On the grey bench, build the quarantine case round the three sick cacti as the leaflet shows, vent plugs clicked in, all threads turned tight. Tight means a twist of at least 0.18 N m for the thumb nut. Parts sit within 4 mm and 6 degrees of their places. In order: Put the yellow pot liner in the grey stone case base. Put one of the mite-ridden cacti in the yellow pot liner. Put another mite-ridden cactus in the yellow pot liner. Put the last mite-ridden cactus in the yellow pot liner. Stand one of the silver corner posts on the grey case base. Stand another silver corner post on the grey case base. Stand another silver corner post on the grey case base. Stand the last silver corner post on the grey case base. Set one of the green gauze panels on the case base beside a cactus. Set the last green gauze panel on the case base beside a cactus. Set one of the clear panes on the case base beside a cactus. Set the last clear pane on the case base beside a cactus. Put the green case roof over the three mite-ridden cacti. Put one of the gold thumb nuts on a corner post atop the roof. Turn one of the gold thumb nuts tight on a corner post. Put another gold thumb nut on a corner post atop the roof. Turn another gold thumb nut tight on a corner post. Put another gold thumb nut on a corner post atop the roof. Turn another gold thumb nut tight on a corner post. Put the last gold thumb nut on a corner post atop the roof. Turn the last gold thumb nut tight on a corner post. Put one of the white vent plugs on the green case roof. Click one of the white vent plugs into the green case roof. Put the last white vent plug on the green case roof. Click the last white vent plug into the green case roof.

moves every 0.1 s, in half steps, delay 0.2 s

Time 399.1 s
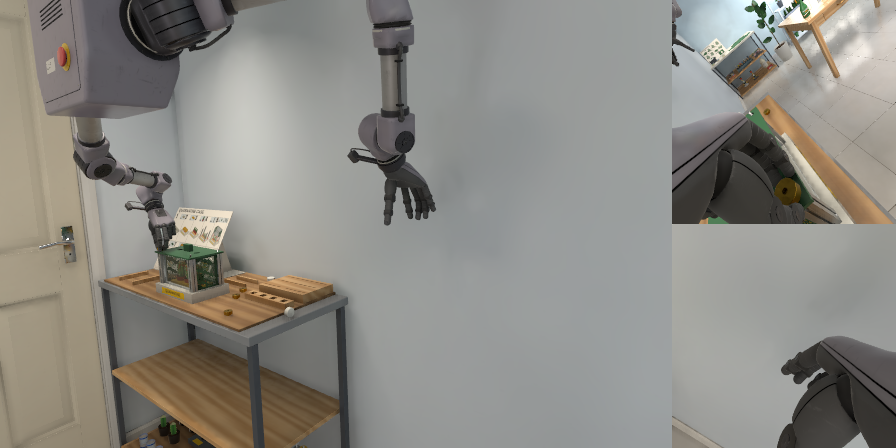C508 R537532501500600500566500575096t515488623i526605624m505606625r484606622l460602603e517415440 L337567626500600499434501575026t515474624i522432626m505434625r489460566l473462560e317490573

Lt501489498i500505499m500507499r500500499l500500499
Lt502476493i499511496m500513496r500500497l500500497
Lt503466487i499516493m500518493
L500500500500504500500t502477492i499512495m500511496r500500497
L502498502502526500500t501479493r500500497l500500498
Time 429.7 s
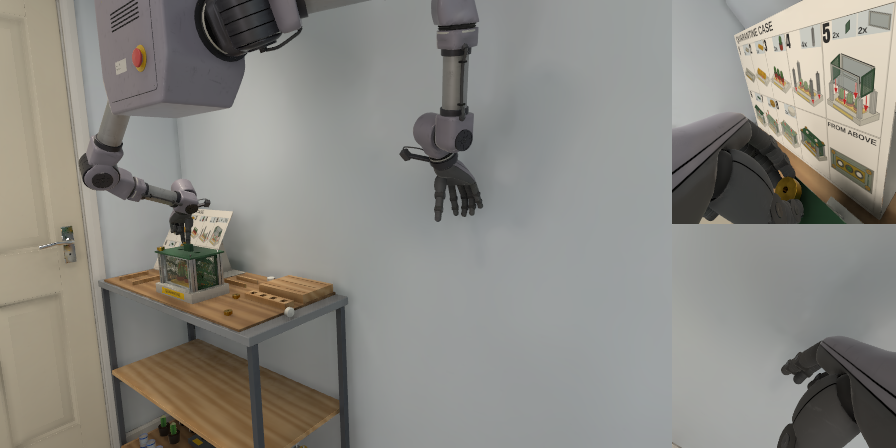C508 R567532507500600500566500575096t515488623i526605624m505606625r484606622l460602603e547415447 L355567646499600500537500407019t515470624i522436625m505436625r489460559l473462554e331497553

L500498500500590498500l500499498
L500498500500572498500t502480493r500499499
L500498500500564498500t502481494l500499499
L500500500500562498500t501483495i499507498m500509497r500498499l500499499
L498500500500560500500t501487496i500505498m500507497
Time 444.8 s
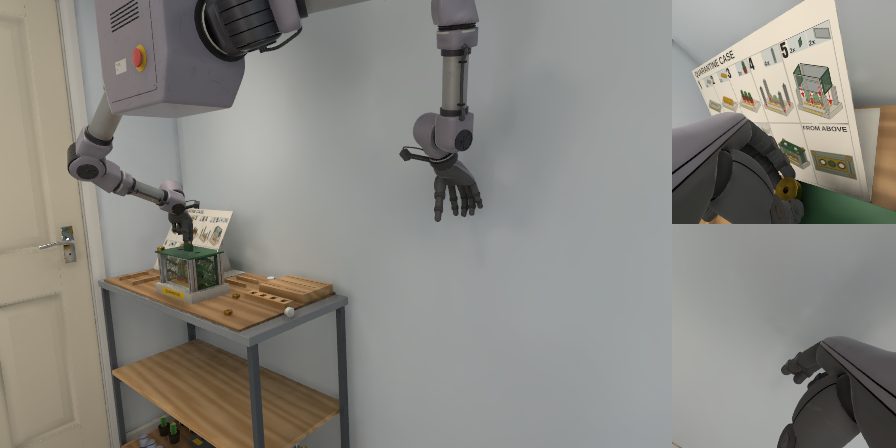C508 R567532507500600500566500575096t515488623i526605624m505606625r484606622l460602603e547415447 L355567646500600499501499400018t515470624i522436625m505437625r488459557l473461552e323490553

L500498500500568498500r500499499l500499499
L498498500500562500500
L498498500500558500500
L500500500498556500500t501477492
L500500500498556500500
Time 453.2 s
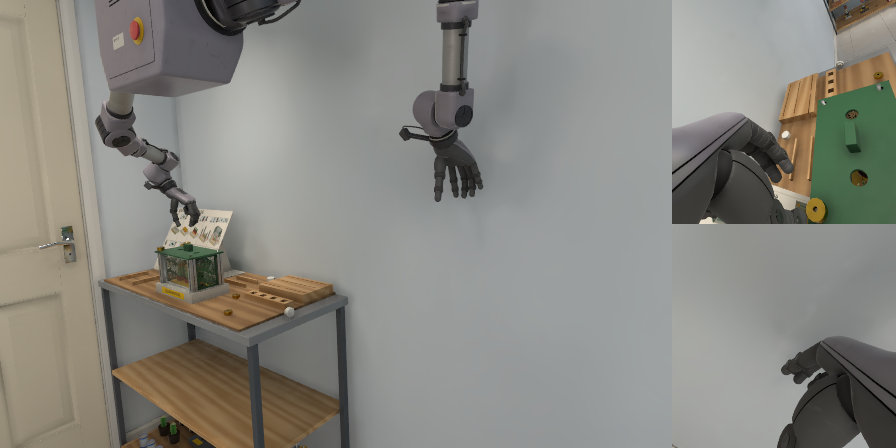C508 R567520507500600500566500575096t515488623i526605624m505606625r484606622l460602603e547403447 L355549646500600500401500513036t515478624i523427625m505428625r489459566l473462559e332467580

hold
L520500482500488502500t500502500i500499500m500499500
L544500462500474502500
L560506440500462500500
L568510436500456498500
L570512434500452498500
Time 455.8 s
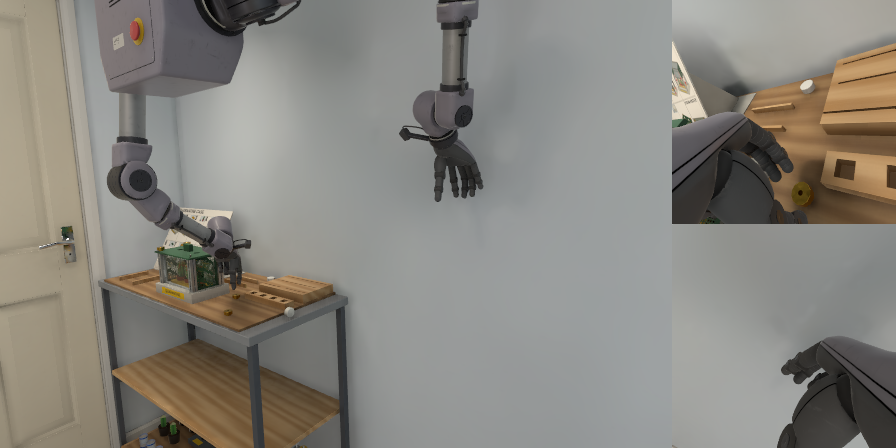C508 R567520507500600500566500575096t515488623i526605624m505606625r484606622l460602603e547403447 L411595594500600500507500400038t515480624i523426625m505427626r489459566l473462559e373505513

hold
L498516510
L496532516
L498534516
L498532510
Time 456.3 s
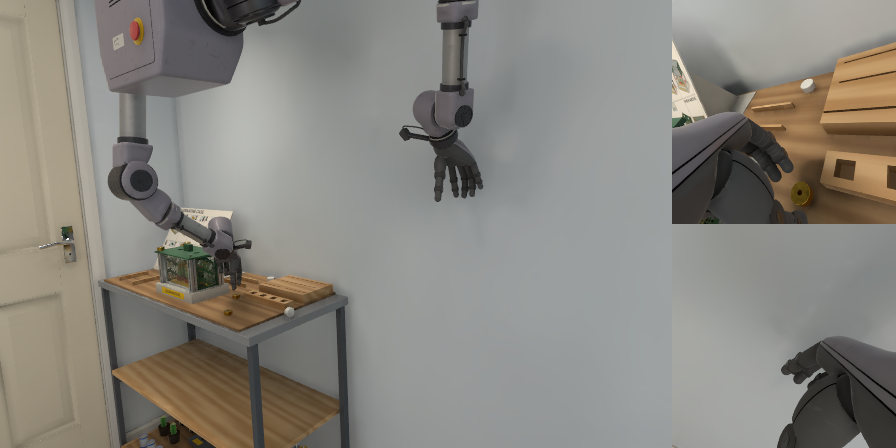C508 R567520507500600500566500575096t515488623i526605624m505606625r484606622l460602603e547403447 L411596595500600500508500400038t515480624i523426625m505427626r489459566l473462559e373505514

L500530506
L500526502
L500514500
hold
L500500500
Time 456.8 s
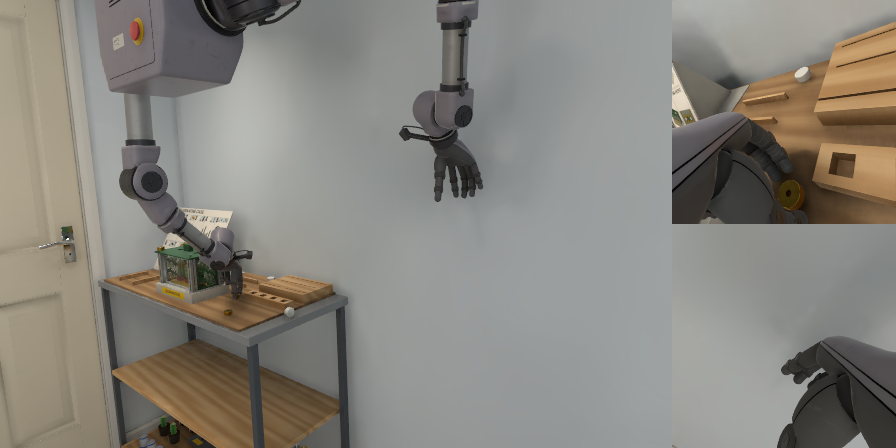C508 R567520507500600500566500575096t515488623i526605624m505606625r484606622l460602603e547403447 L410605597500600500508500400038t515480624i523426625m505427626r489459566l473462559e376506521

Lt500498500i500502500m500502500
Lt500495500i499506500m500506500
Lt500491500i499509500m500509500
Lt500493500i499505500m500506500
Lt500496500i499506500m500506500
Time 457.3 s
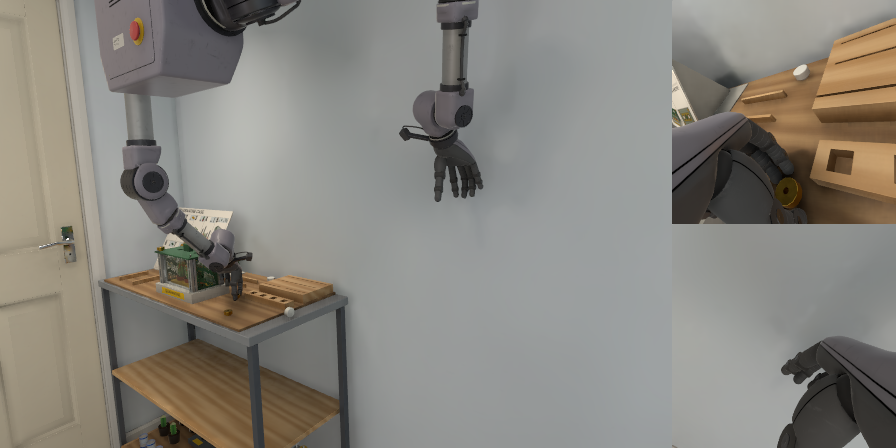C508 R567520507500600500566500575096t515488623i526605624m505606625r484606622l460602603e547403447 L410605597500600500507500400032t515477624i523430626m505430626r489459566l473462559e376506522

Lt500496500
Lt501494499i500504499m500504499
Lt502482494i499508497m500508496r500500498l500500498
L500496500t503474490i499512495m500512494r500500497
L500478500t502479492i499510496m500509495l500500497
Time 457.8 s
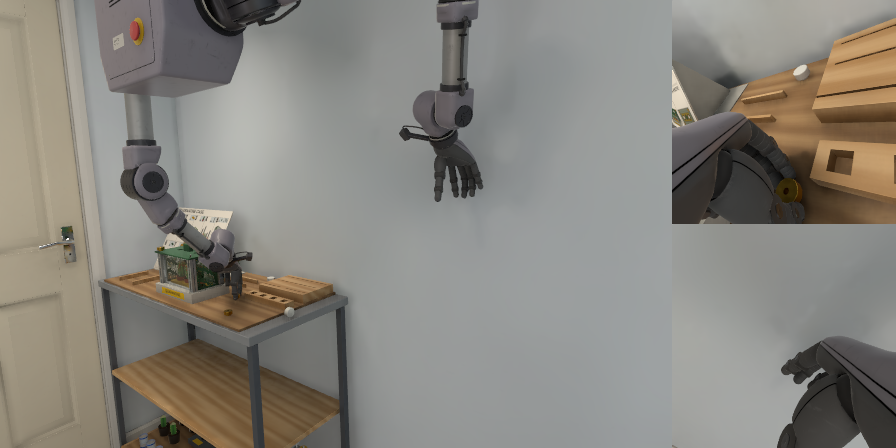C508 R567520507500600500566500575096t515488623i526605624m505606625r484606622l460602603e547403447 L410605597500600500507500400021t515472625i522436626m505436626r489459566l473462559e376506522

L500460500t501480494i499512497m500511496r500500497
L500454498r500500497l500500498
L500458500t502479493i499512497l500500498
L500476500t502480494i499511497m500510496r500500497l500500498
Lt502483495i499509498m500508497l500500498
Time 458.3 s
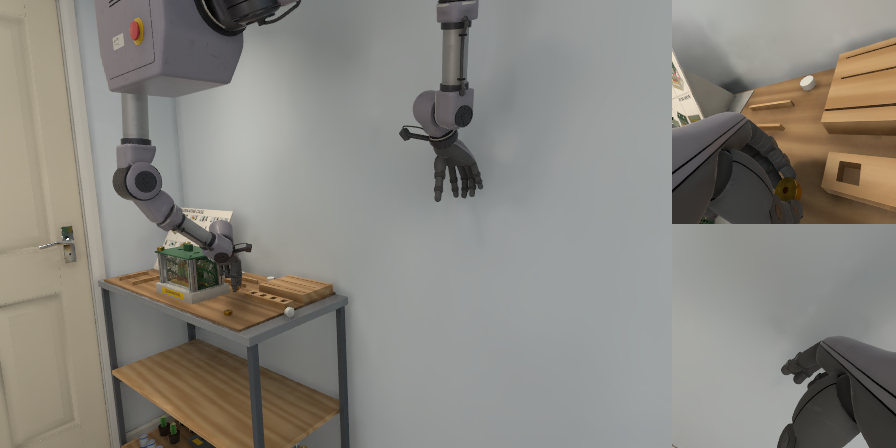C508 R567520507500600500566500575096t515488623i526605624m505606625r484606622l460602603e547403447 L410597597501600500507500400019t514470624i522437625m505437625r489459561l473462556e374505517

Lt502486496i499507498m500507497r500499497l500499498
L500500502t502488497l500499498
L500496502500498500500t501490498i500505498m500505498r500499498l500499498
L498478504500484500500t501491497r500499498
L494458504500468500500t501491498i500504499m500504499l500499499
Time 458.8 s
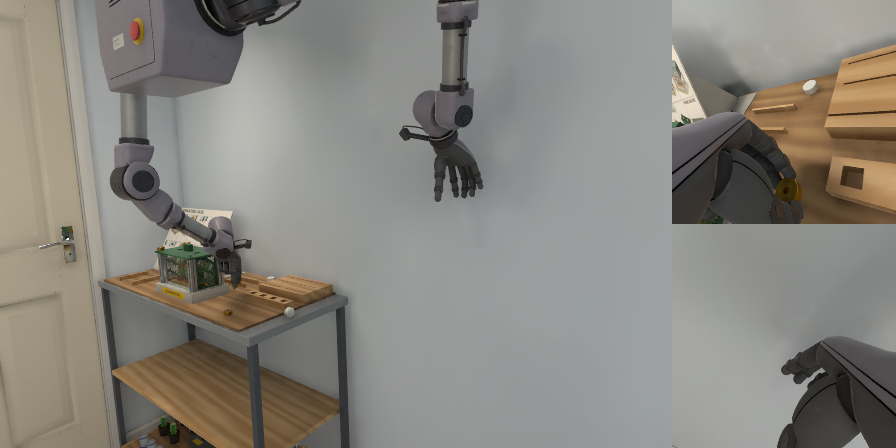C508 R567520507500600500566500575096t515488623i526605624m505606625r484606622l460602603e547403447 L410595597500600500508500400019t515471624i522437626m505437625r488459557l473461553e373505515

L494440506500454500500r500499499
L492430506500446502500t501487497i500506499m500505498l500499499
L488428510500442502500i500507498m500506497
L484430514500440502500
L478434520500440502500t501489497i500506498
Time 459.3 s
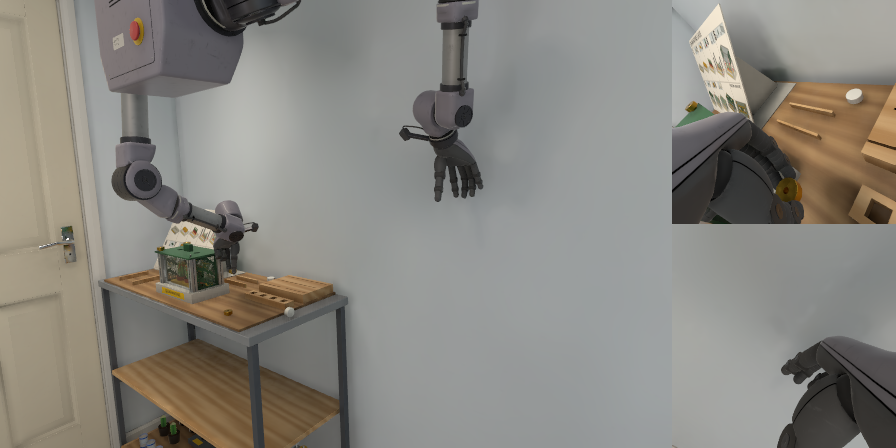C508 R567520507500600500566500575096t515488623i526605624m505606625r484606622l460602603e547403447 L409581599500600500543500410020t515471624i522436626m505437626r488457556l472460551e375505512

L474434524500440502500t501490497m500505498
L468438528500440500500t501489497
L466446530500442502500t501488496
L462454534500444502500t501487496i500506498m500506498
L460462534500448502500t501486496
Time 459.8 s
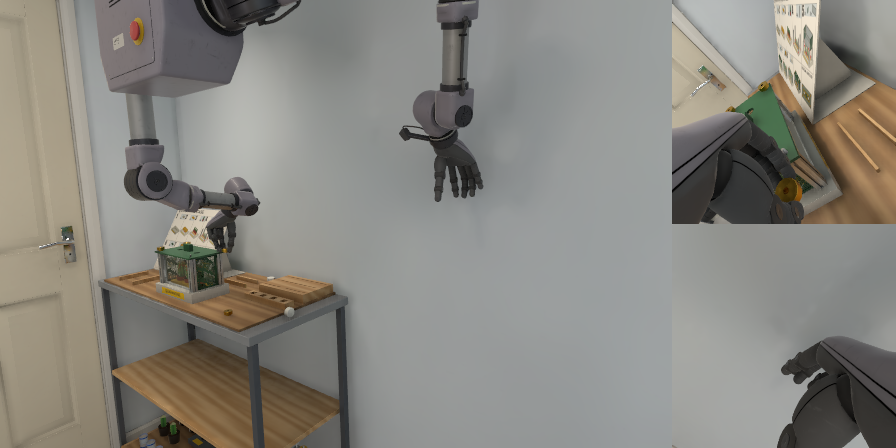C508 R567520507500600500566500575096t515488623i526605624m505606625r484606622l460602603e547403447 L402565604501600500583499444020t515471624i522437625m505437625r488457556l472460551e379506519

L462478530500458502500t501485496i499508498m500507498
L470490526500468502500t501483496i499509498m500508497
L484498514498484500500t501483495
L494500506498494500500t502484495
Lt502487496i499508497m500507497
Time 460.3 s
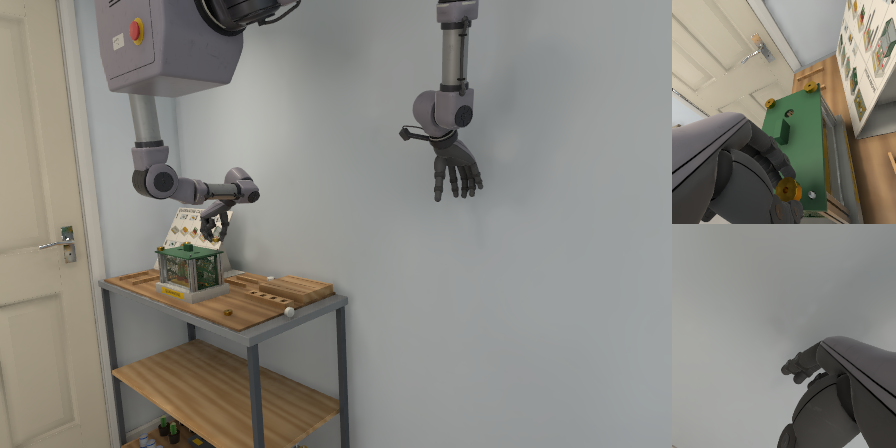C508 R567520507500600500566500575096t515488623i526605624m505606625r484606622l460602603e547403447 L393558611500600501598500480019t515470624i522436626m505437626r488457556l472460551e378505534

Lt502489497i500507498
Lt501490498i500506498m500506498
L500510504m500505498
L502518508t501489497
L502522510
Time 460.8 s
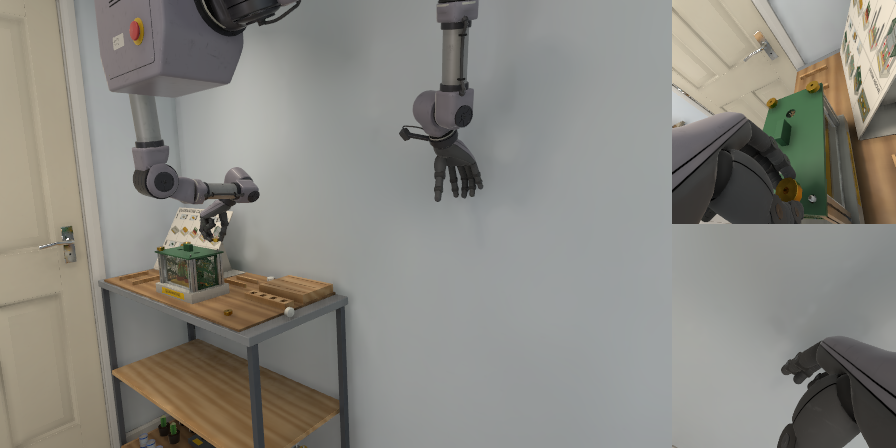C508 R567520507500600500566500575096t515488623i526605624m505606625r484606622l460602603e547403447 L393558612500600500598500481020t515471624i522437625m505437625r488457556l472460551e377505536

L502522508
L502520504
L502516502
L502514502
L500514502
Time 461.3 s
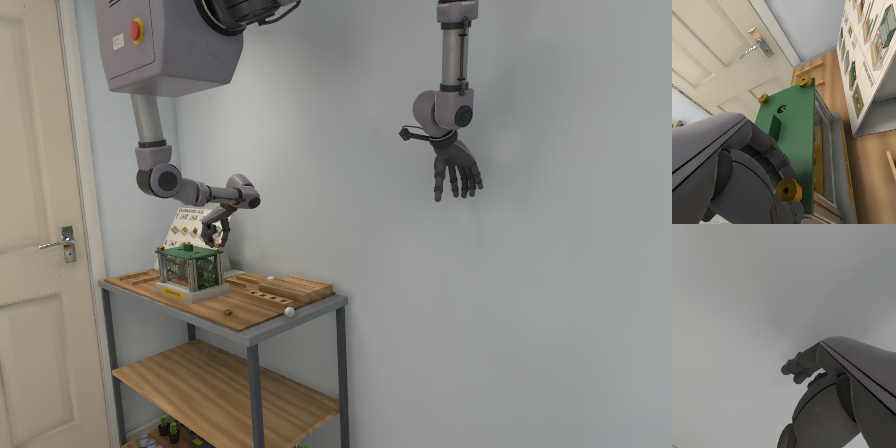C508 R567520507500600500566500575096t515488623i526605624m505606625r484606622l460602603e547403447 L393564614500600500598500481020t515471624i522436625m505437625r488457556l472460551e379505538

L500510500
Lt501487497m500506498
Li500507498
hold
L500500500500508500500
L500500500500548498500
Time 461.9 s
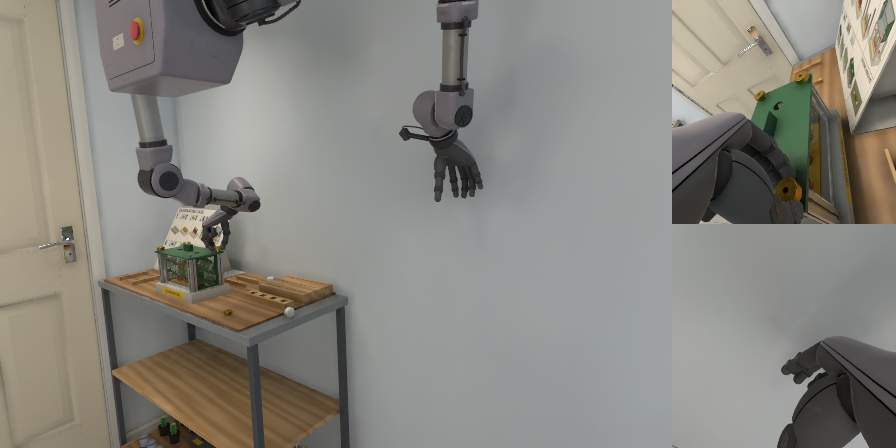C508 R567520507500600500566500575096t515488623i526605624m505606625r484606622l460602603e547403447 L393566614500600500598500481019t515471624i522436625m505437625r488457556l472460551e380505538

L500498500500590498500t501489497i500506498
L500498500502612500500t501490497m500506498
L500498500502616500500m500505498
L500498500500618498500
L500498500500616498500t501488497m500506498
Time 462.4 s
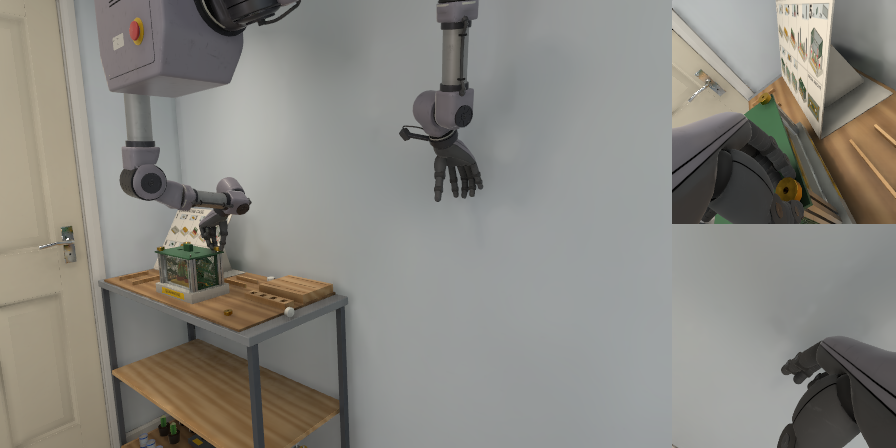C508 R567520507500600500566500575096t515488623i526605624m505606625r484606622l460602603e547403447 L393566614500600499574500433020t515471624i522436625m505437626r488457556l472460551e370505528

L498498500502616498500t501487496i500507498
L498498498502616498500t501486496m500507497
L498498500500610498500
L498498500500606498500
L498498500500600498500
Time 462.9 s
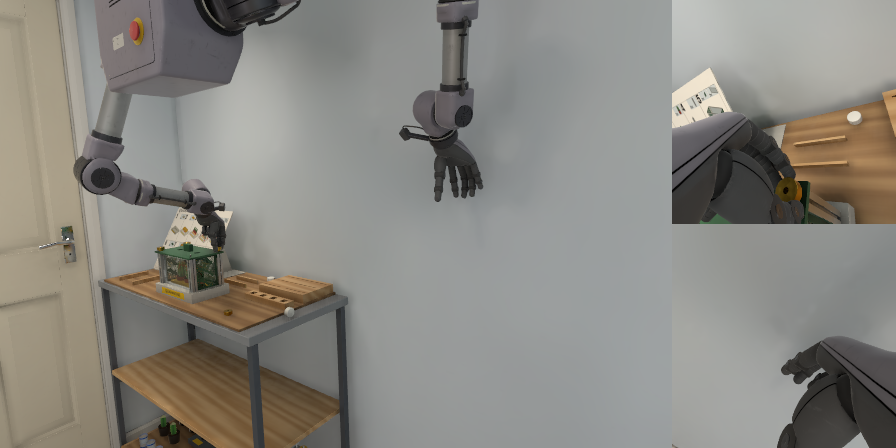C508 R567520507500600500566500575096t515488623i526605624m505606625r484606622l460602603e547403447 L393566613499600500477500403019t515471624i522436625m505437625r488457556l472460551e343498524

L498498500498600498500
L498498502498600498500
L498498502498598498500
L498498502498602500500
L498498502498610500500t500485496
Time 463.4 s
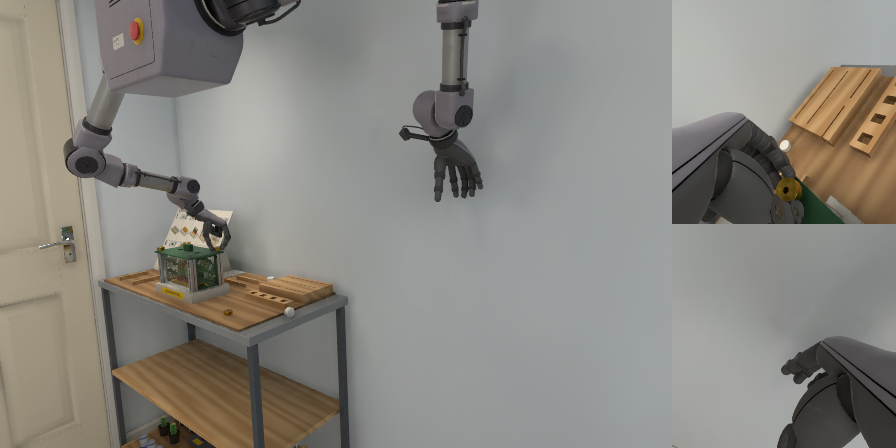C508 R567520507500600500566500575096t515488623i526605624m505606625r484606622l460602603e547403447 L393566613499600501408500461019t515471624i522436625m505437625r488457556l472460551e328487543

L500498500496614500500i500508498
L500498502496618500500
L500498502496618500500t500489497i500506499m500505498
L500500502498618502500t500496499i500502499m500502499
L500500502498608502500t500501500i500499500m500499500
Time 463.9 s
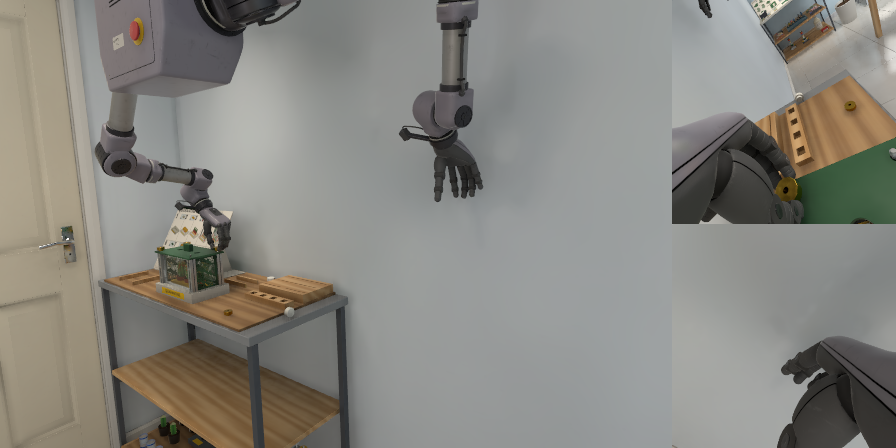C508 R567520507500600500566500575096t515488623i526605624m505606625r484606622l460602603e547403447 L392567613500600501417499556019t515471624i522436625m505437625r488457556l472460551e343489561

L502492500
L500486500498500502500t500501500i500499500m500499500
L496482500498446502500i500499500m500499500
L498480500498408502500t500503500i500497500m500497500
L498486498500392500500t500505500i501495500m500494500r500501503l500501502
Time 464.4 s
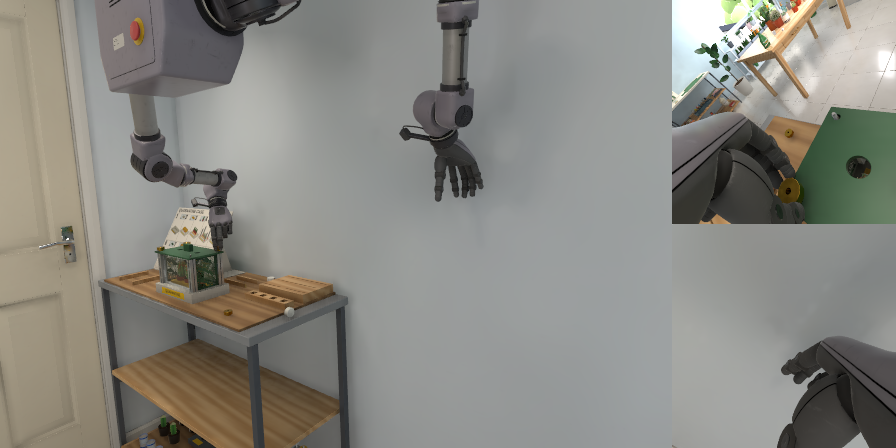C508 R567520507500600500566500575096t515488623i526605624m505606625r484606622l460602603e547403447 L393565614501600501467500594023t515473624i522434625m505435625r488457556l472460551e361493567

L500494496500388500500r500501505l501502505
L500498496500390498500r500501506l501502507
L502500498500390498500r500501506
L500500498500390498500r500501505l500500504
L502500500502396498500r500501504
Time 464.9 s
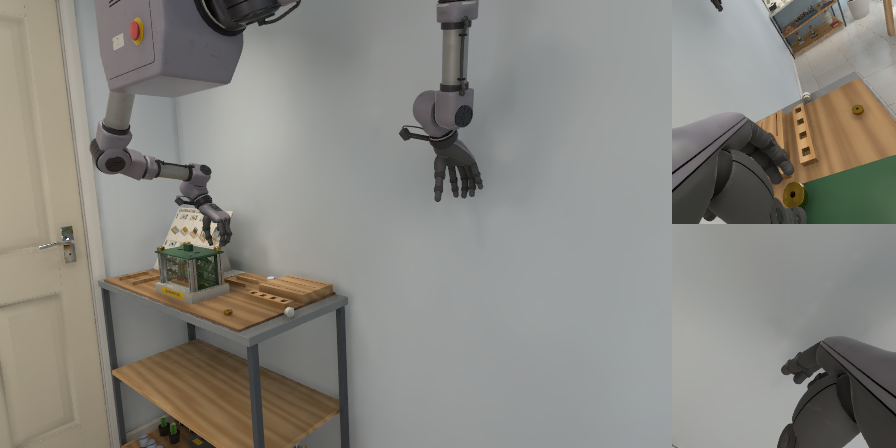C508 R567520507500600500566500575096t515488623i526605624m505606625r484606622l460602603e547403447 L392563613498600500405498532033t515477624i523429625m505429625r488458560l473462555e334485559

L502500500502400498500
L504500498502400498500
L504500500502398498500
L504500500504394500500
L502500502502388502500
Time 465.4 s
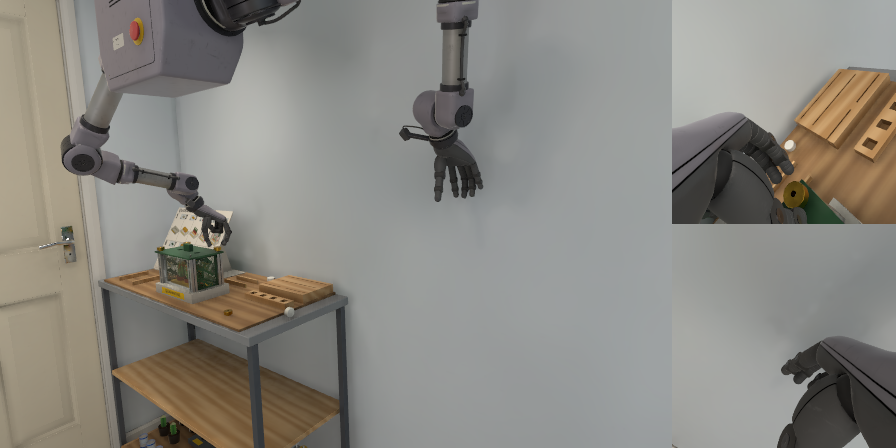C508 R567520507500600500566500575096t515488623i526605624m505606625r484606622l460602603e547403447 L393563613499600498419499441033t515477624i523429625m505429625r489460566l473462559e327487539

L502500502502388502500
L502500504502390502500
L502500502502390502500
L502500502502388502500
L500500502502386502500
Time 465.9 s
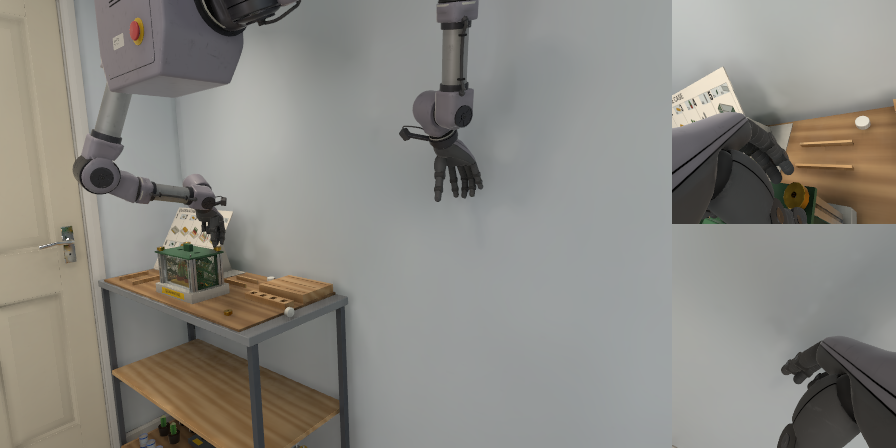C508 R567520507500600500566500575096t515488623i526605624m505606625r484606622l460602603e547403447 L393563613501600499504499400033t515477624i523429625m505429625r489460566l473462559e348500523

L500504502500386502500
L502512502500388502500i500501500
L502516500498408504500t500496500i500504500m500504500
L500518498498434504500t500495500i499505500m500505500
L500514498498464502500t500495500i499505500m500505500
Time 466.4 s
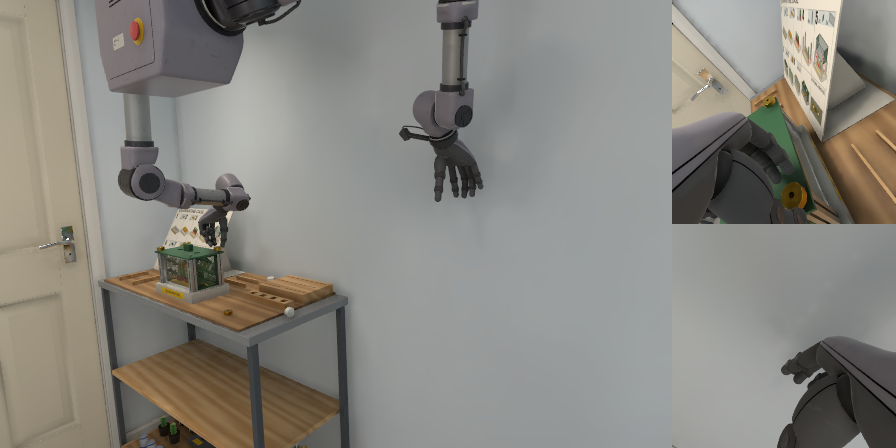C508 R567520507500600500566500575096t515488623i526605624m505606625r484606622l460602603e547403447 L393564614502600501587499451033t515477624i523429625m505429625r489460566l473462559e373505531

L500506500500486502500t500496500i499506500m500505500
Lt500496500m500504500
Lt500494499i500504499m500503499
Lt502482494i499508497m500508496r500500498l500500498
Lt503474490i499512495m500512494r500500497
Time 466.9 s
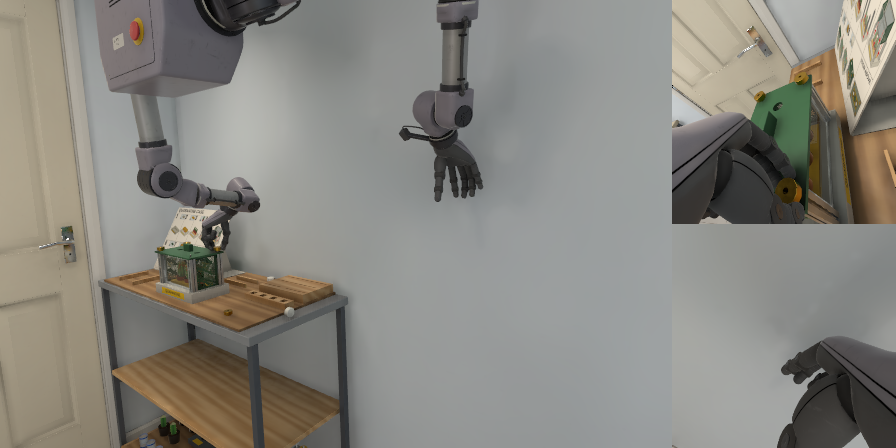C508 R567520507500600500566500575096t515488623i526605624m505606625r484606622l460602603e547403447 L393566614500600501598501480021t515472625i522436626m505435626r489460566l473462559e379505538

Lt502478492i499510496m500510495l500500497
L500500500t502479493i499512497m500511496r500500497
Li499512497r500500497l500500498
Lt502480493l500500498
Lt502481493i499511496m500510496r500500497l500500498
Lt502483495i499510497m500509497l500499498
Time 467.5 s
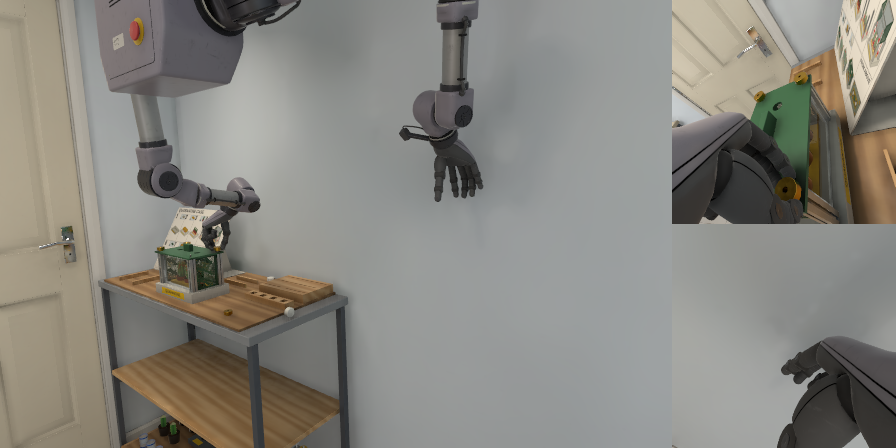C508 R567520507500600500566500575096t515488623i526605624m505606625r484606622l460602603e547403447 L393567614500600501598501480019t515470624i522436625m505436625r489460561l473462555e380505538

L502500500500510498500t501485495i499509497m500508497r500499497l500499498
L502500500498550498500t501485496i499508498l500499498
L500498500500592500500t501486496r500499498l500499498
L500498498500612500500r500499499
L500500498500618500500
L500500498500616498500t502486496m500507497r500499499l500499499
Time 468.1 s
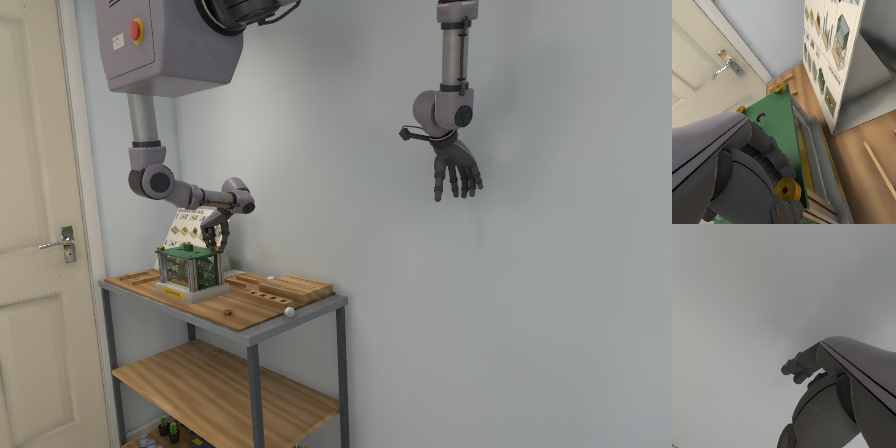C508 R567520507500600500566500575096t515488623i526605624m505606625r484606622l460602603e547403447 L393567614500600500586500449019t515470624i522437625m505436625r488459557l473461552e374506531

L500500498500618498500i499507498
L498500498500616498500t501487497m500506498
L498500498500616498500
L498500500500612496500
L498500500500606496500
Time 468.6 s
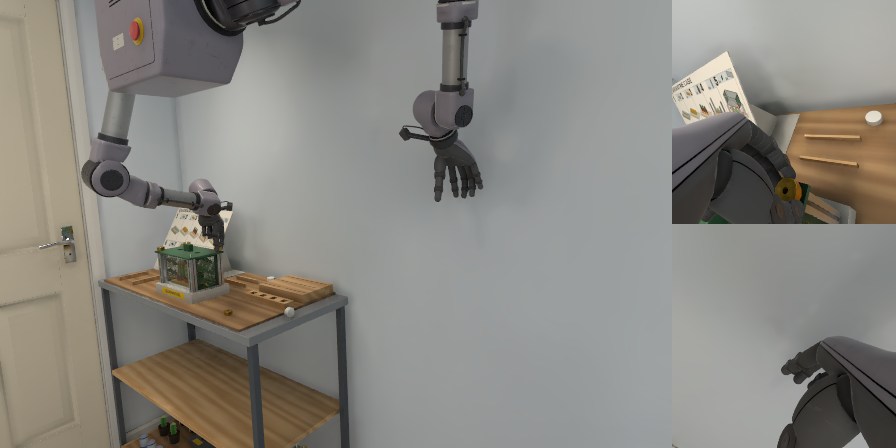C508 R567520507500600500566500575096t515488623i526605624m505606625r484606622l460602603e547403447 L393567613499600499496499400019t515471624i522436625m505436625r488457556l472460551e349500522

L498498500500604498500t501488496i500506498
L498500500498600498500m500505498
L498500500498602498500t501489497
L498500500498600500500t501488497
L498498500498602500500t501483495i499508497m500507497
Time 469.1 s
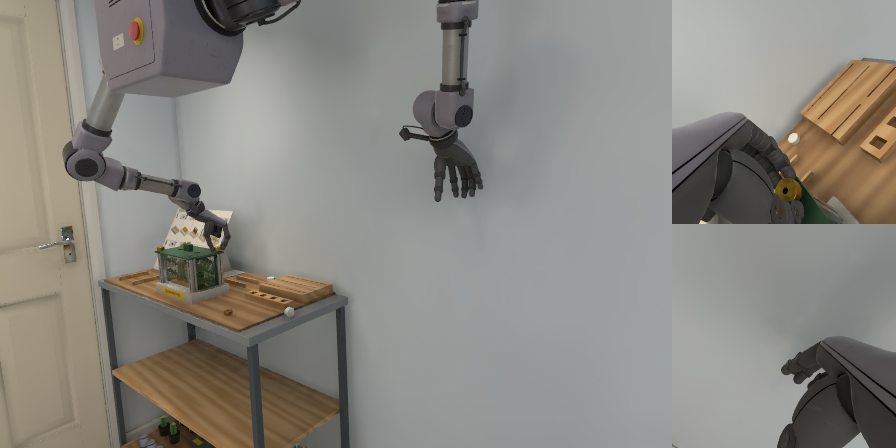C508 R567520507500600500566500575096t515488623i526605624m505606625r484606622l460602603e547403447 L393567613499600500415500448019t515471624i522437625m505436625r488457556l472460551e330489539

L500498502496610500500i499509497
L500498502496616498500t501482494m500508497
L500498502496616498500t501482494
L500498502498616500500t500489497i500506499m500505499
L500500502498618502500t500498500i500501500m500501500
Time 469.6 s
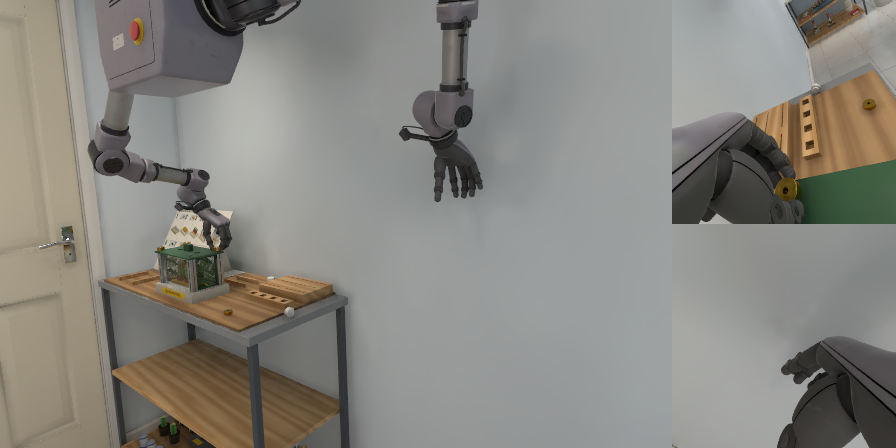C508 R567520507500600500566500575096t515488623i526605624m505606625r484606622l460602603e547403447 L393567613499600501409499541019t516471624i522437625m505437625r488457556l472460551e339488559

L502498502496594502500t500501500i500500499m500500499
L502490500496542502500t500501500i500500499m500499499
L500484500498482502500t499501500i500499500
L496480500500432502500m500498500
L498482498500404502500t500503499i500496500m500496500
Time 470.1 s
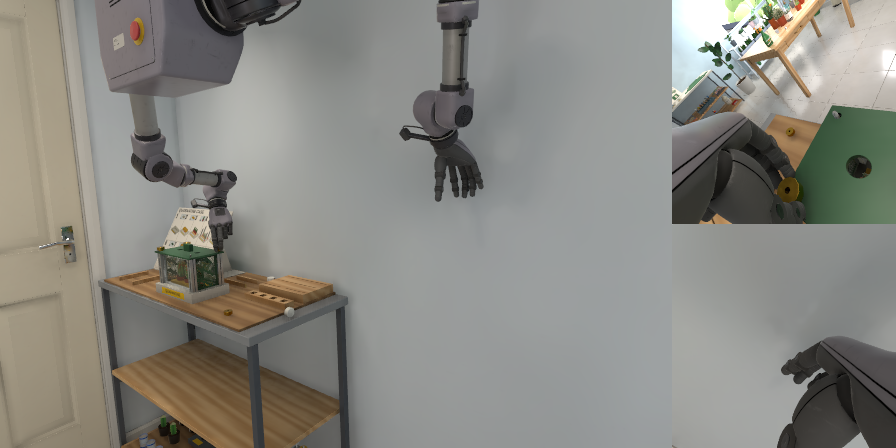C508 R568520507500600500566500575096t515488623i526605624m505606625r484606622l460602603e547403447 L393566614501600500468500595023t516473624i522435625m505436624r488457556l472460551e362493567

L498490496498390500500t500504500i500496500m500495501r500502504l500502503
L502498496500390498500t500504500i500496500r500501505l500501504
L502500498500390498500r500500506l500501505
L500498498500390498500m500499500r500501506l500501505
L500500500500392498500i500499500m500499500r500501505l500501504
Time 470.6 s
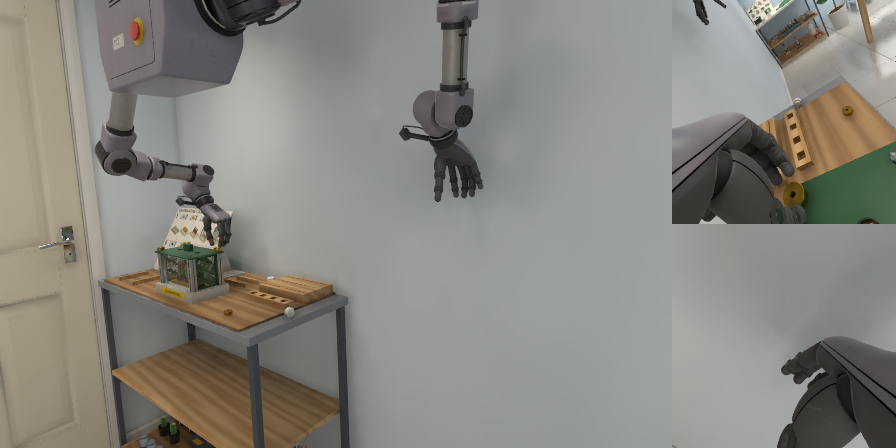C508 R567520507500600500566500575096t515488623i526605624m505606625r484606622l460602603e547403447 L393563613499600500409499542030t515476624i522431625m505431625r488459559l473461553e337486560

L502500498502396498500l500501503
L504500498502398498500l500501502
L504500500502396498500r500500501
L502500502502394500500l500500501
L504500500502394500500
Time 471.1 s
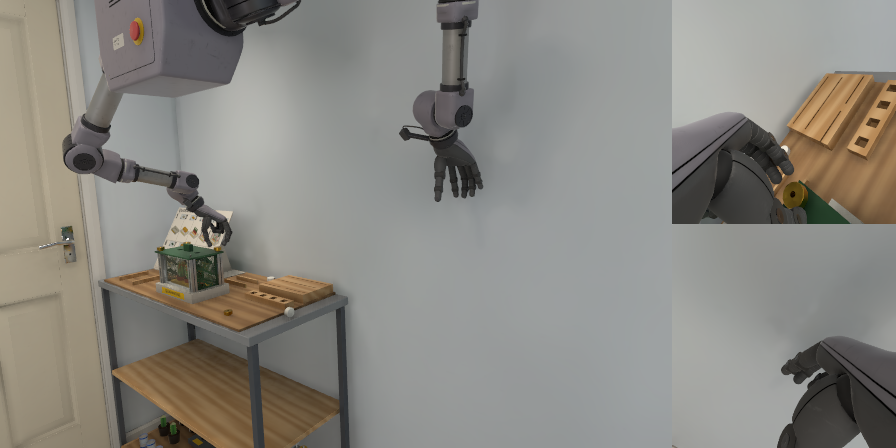C508 R567520507500600500566500575096t515488623i526605624m505606625r484606622l460602603e547403447 L393563613500600499414499450033t515477624i523429625m505429625r489459565l473462559e327486541

L502500502502390500500
L502500502502388502500
L502500502502388502500
L502500502502388502500
L500500502500390502500
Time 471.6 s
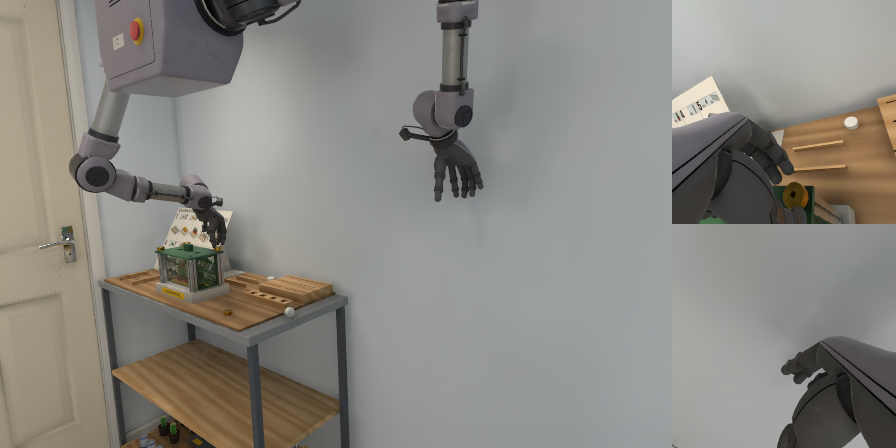C508 R567520507500600500566500575096t515488623i526605624m505606625r484606622l460602603e547403447 L393563613501600499493499400033t515477624i523429625m505429625r489460566l473462560e345499523

L500500502500388502500
L502508502500388502500
L502516502500394504500t500499500i500501500m500502500
L500518500498416504500t500495500i500504500m500505500
L500516500498448502500
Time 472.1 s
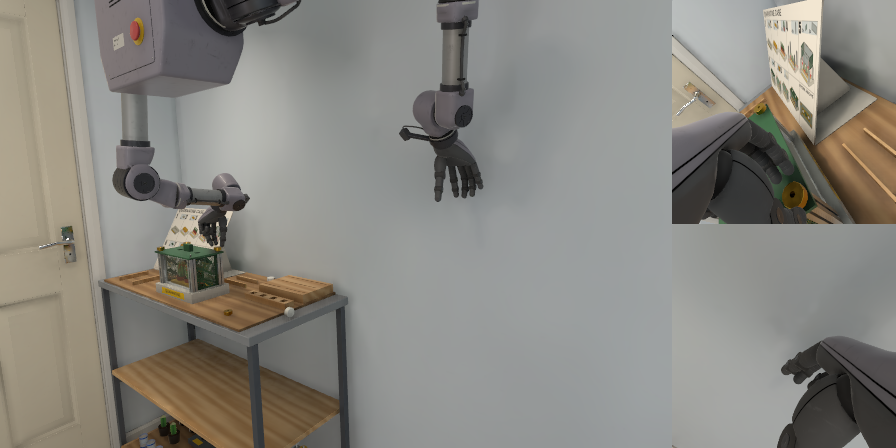C508 R567520507500600500566500575096t515488623i526605624m505606625r484606622l460602603e547403447 L393564614502600500580499440033t515477624i523429625m505429625r489460566l473462560e371505528

L498510498498474502500t500496500i500504500m500505500
L500504500500490502500t500496500i500504500m500505500
Lt500496500i500504500m500501500
Lt500492498i500503499m500504498r500500499l500500499
L502500500500508500500t501484495i500506498m500508496r500500497l500500497
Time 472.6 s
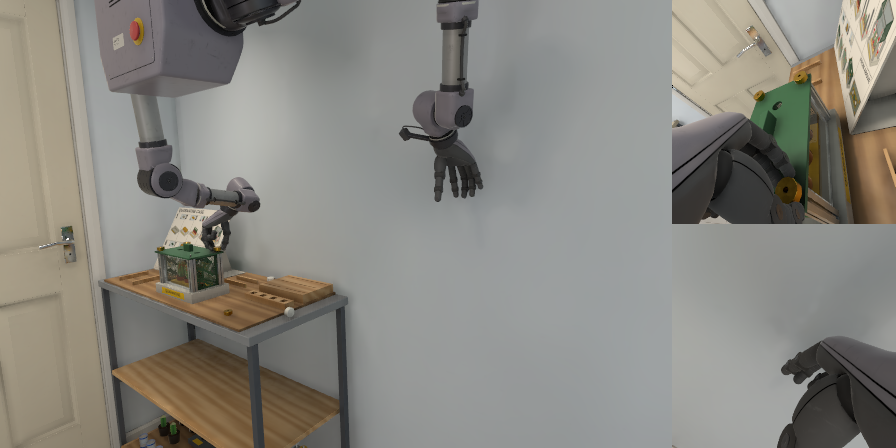C508 R567520507500600500566500575096t515488623i526605624m505606625r484606622l460602603e547403447 L393567614500600500598500480023t515472624i522434625m505435626r489460566l473462560e380505538

L500500500500546498500t502482494i499508497m500510496
L500498500500588498500t502484495m500509497r500500497
L500498500500612500500t502484495i499509498m500511497r500500497l500500498
L500498500500614500500t501481494i499510497m500511496l500500498
L500498500500614500500t501479493i499511497m500512495r500500497l500500498
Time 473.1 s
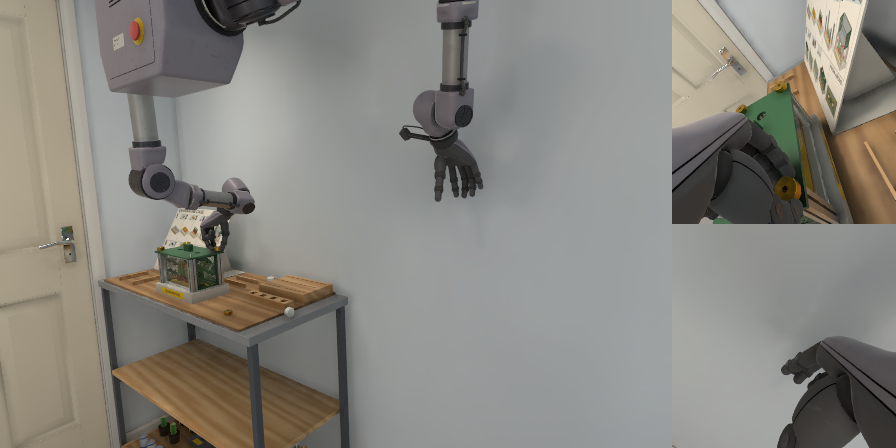C508 R567520507500600500566500575096t515488623i526605624m505606625r484606622l460602603e547403447 L393567614501600500586499450019t516469624i522435625m505436625r489460563l473462557e374506531

L500498500502614498500t502477492m500512495r500499497l500500498
L500498498502616498500t502479493l500499498
L500498498500616498500t502480493i499509497m500511495r500499497l500499498
L500498500500610498500t502482494m500510496r500499498l500499498
L498498500500608498500t502483494i499508497r500499498l500499498
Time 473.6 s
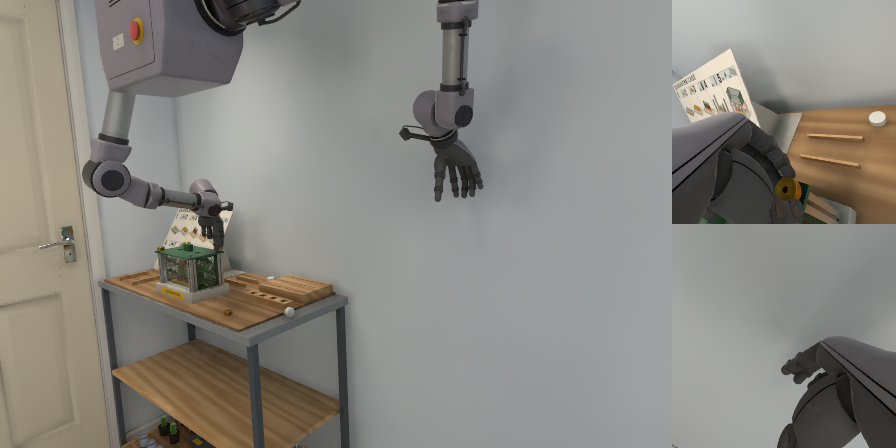C508 R567520507500600500566500575096t515488623i526605624m505606625r484606622l460602603e547403447 L393567613499600500499500400019t515470624i522436625m505436625r488459558l473462554e349501522

L498498500498604498500i499508498m500509496r500499499
L500500502498600498500l500499499
L500498502498600498500t502482494l500499499
L498498500498602498500
L498498500496604498500
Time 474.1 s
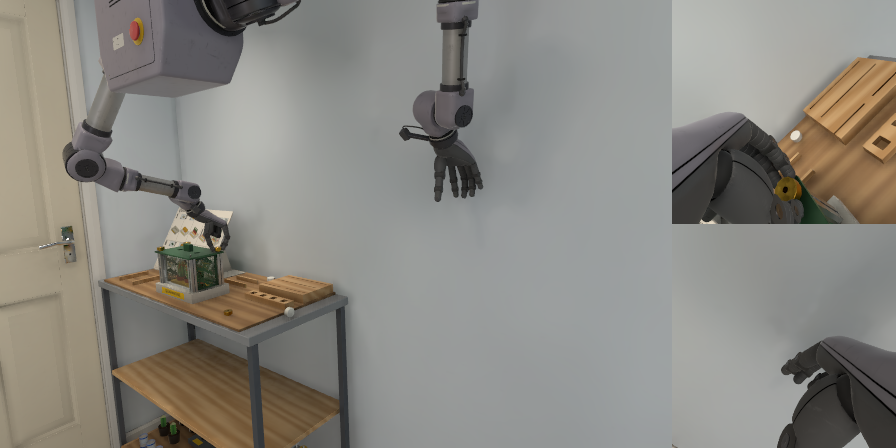C508 R567520507500600500566500575096t515488623i526605624m505606625r484606622l460602603e547403447 L393567613499600501417499444019t515470624i522436625m505436625r488457556l472461551e330489538

L500498500496606500500
L500498502496612500500
L500498502496618500500
L500498502498616500500t500488497i500505499m500506498
L500500502498616502500t500497500i500501500m500501500
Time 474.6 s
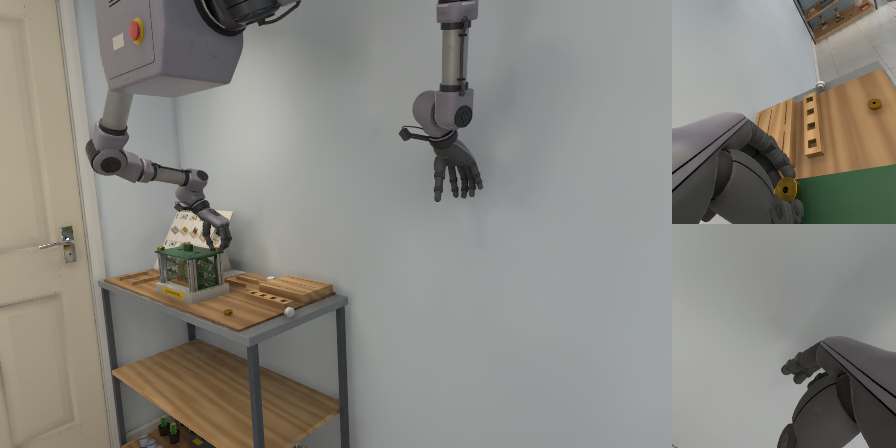C508 R567520507500600500566500575096t515488623i526605624m505606625r484606622l460602603e547403447 L392567613499600501407499537019t516470624i522436625m505436625r488457556l472460551e338488558

L502498502496598502500t500501500i500499500m500499500
L502492500496544502500
L500486498498488502500t499501500m500499500
L496480498498436504500i500499500
L498480498498406502500t500503500i500497500m500496500
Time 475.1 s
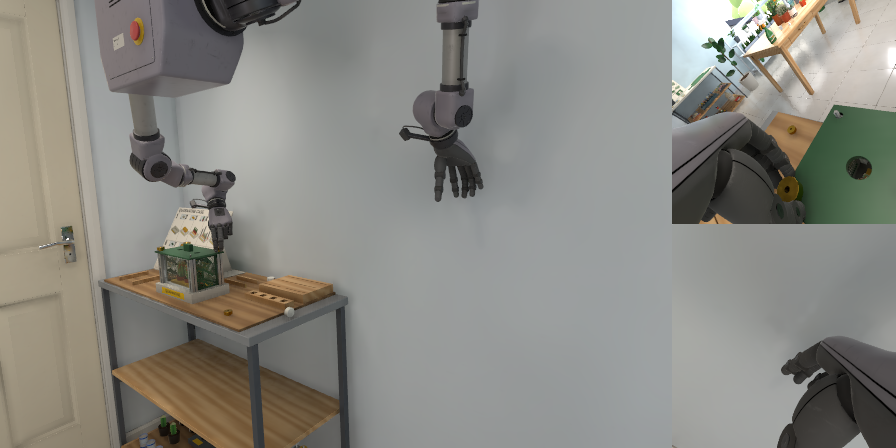C508 R568520507500600500566500575096t515488623i526605624m505606625r484606622l460602603e547403447 L393566614501600500465500594023t516472624i522434625m505435625r488457556l472460551e362493567

L500488498500394500500t500504500i500495500m500495500r500501504l500501503
L500496496500390498500t500504500r500502506l500501504
L500500496500388498500m500497500r500503507l500501505
L500500498500390498500r500501505l500501505
L502500498500392498500r500501504l500501504
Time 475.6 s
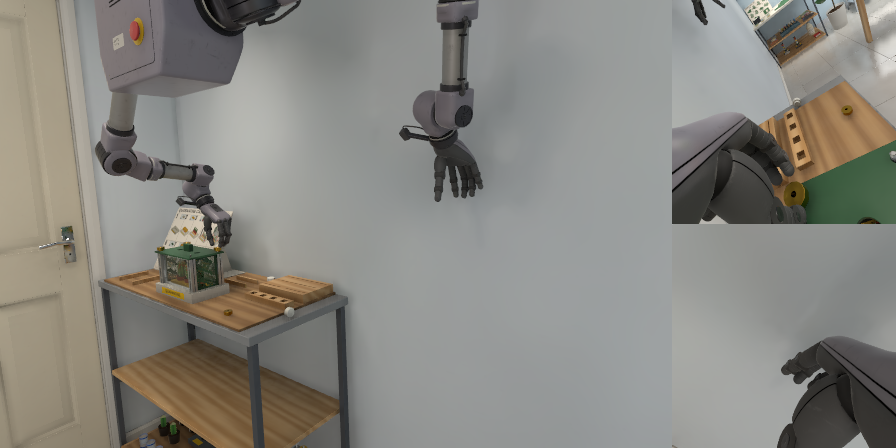C508 R567520507500600500566500575096t515488623i526605624m505606625r484606622l460602603e547403447 L393563613499600501409499542031t515476624i523430625m505430625r488458559l472461553e337486560

L502500500500394498500r500500503l500501503
L504498500502398498500l500501502
L504498500502398498500
L504500498502394500500
L502502500502390500500
